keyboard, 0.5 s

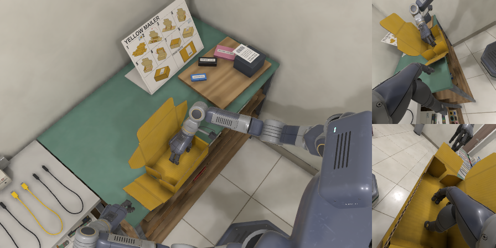R -18 1242 614, 0 100 1, -69 0 -73, 58, tips 15 10 125, 24 84 125, 7 82 125, -10 41 64, -21 39 58. L -228 1162 308, 2 100 6, -41 6 -91, 96, tips 15 12 123, 24 -104 125, 6 -106 125, -10 -40 65, -22 -39 59. Base. Camera 2039, 0 85 53, 100 0 0

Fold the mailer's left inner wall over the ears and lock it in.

L> d36 r1 w47 i9 l4
